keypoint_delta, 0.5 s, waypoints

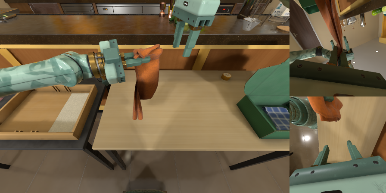R 115 159 343, -5 100 -1, -30 0 95, 54. L 2 172 308, 96 0 29, -25 -51 82, 5. Base. Head 0 49. Camera 532, 0 75 66, 100 0 0

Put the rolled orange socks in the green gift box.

R543594507461492459447492513 L500500500506493479494507521 B500501500
